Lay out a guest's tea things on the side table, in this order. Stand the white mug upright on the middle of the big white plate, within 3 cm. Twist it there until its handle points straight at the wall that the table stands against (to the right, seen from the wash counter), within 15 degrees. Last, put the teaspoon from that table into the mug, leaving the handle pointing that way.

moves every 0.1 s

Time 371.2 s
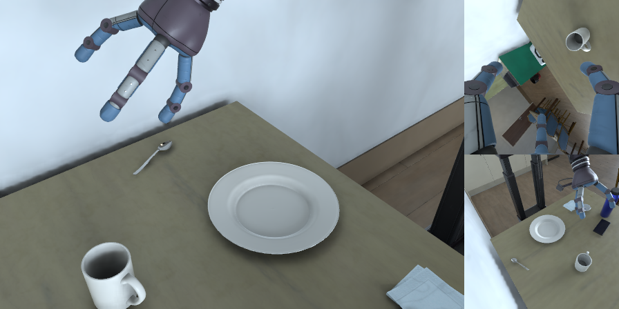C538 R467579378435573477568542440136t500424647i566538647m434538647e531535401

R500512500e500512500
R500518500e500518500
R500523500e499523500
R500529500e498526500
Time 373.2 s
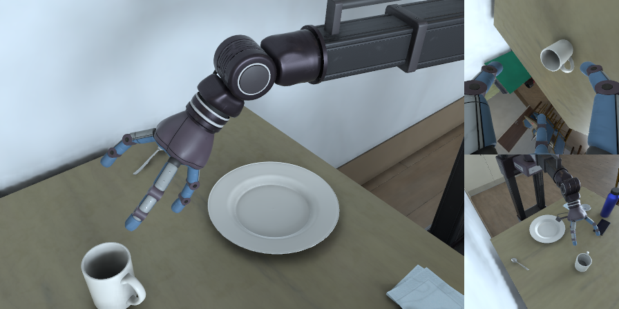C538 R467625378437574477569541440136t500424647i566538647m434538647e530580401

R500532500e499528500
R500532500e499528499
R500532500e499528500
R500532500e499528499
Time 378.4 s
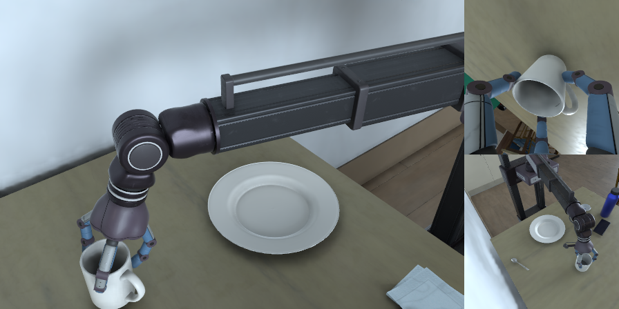C538 R450657373468594488580521444073t500455646i539522646m462522646e493600388

R501471500e500472500
R500476500e500477500
R500485500
hold
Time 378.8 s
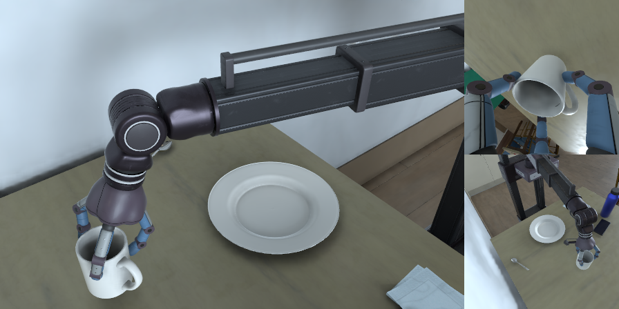C538 R450650372468594488580521444073t500455646i539522646m462522646e494592388

hold
hold
R508500506
R517500512
R529500520500500499500i460481483m538476483
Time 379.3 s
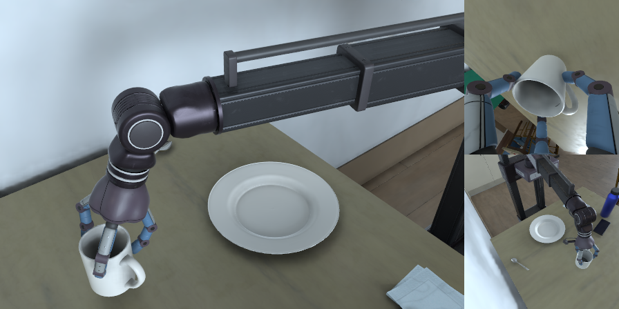C538 R452650374468594488580521444073t500455646i539522646m462522646e496592389

R537500526
R544500531
R548500533
R550500534
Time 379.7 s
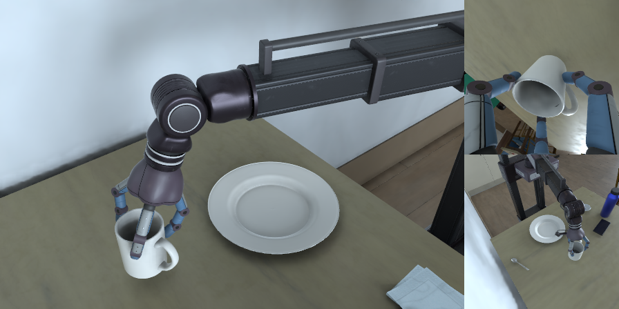C538 R466650384468594488581520444073t500455646i538523646m462522646e509592399

R551500535500500499500
R551501536
R551501536
R551500535500500499500
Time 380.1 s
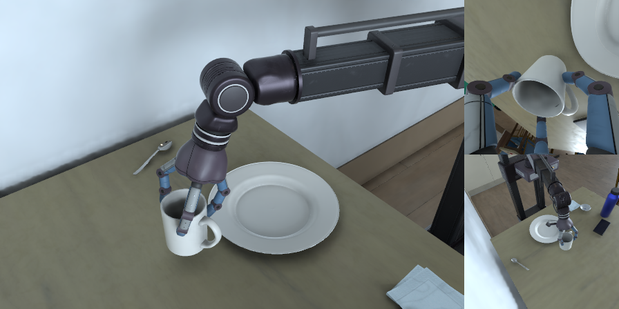C538 R483650396469594488581519444073t500455646i538523646m461522646e526592410

R551500535
R551500536
R552501535501500499500
R551501536
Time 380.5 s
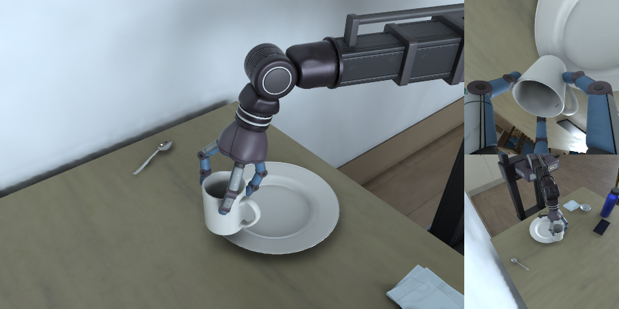C538 R500650408470595488581519444073t500455646i538523646m461522646e543592421

R550501535
R546501532500500499500
R541501528i461480483m539478482
R532501521
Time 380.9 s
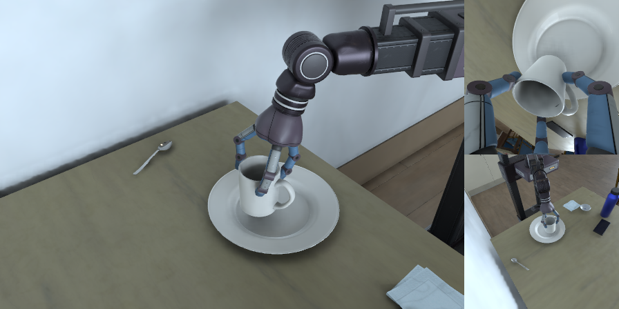C538 R517650419471595489581518444073t500455646i538523646m462522646e559592430

R523500516
R514500509
hold
hold
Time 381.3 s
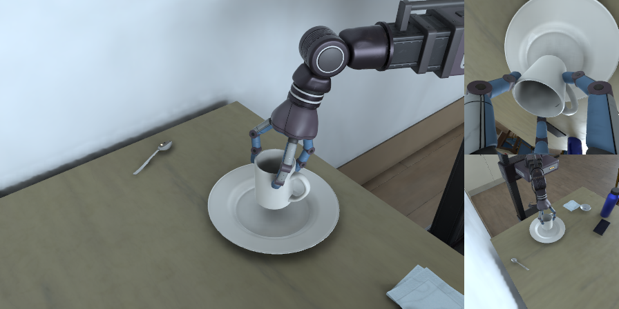C538 R523650423471595488581518444073t500455646i538523646m462522646e565592434

R500500501
hold
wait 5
R500503500e501504500
R500509500e501510500
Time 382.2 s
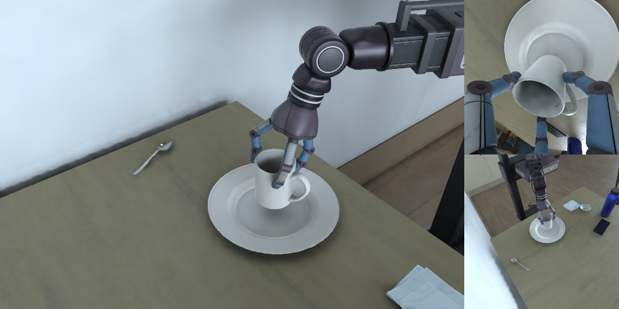C538 R523650423471595489581518444073t500455646i538523646m462522646e565592434

R500517500e500518500
R500523500e500523500
R500524500e501525500
R500518500e500519500
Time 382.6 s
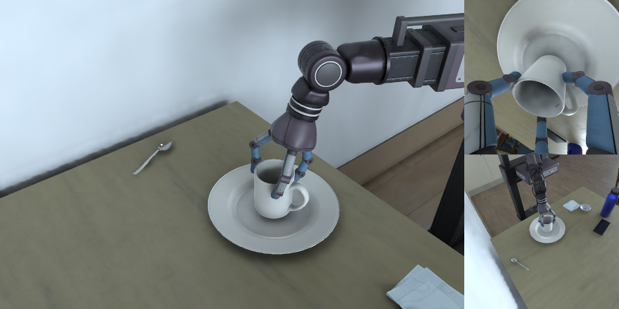C538 R523658423471595489581518444073t500455646i538523646m462522646e565598434

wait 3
R500500500
hold
hold
R500500500500505499500
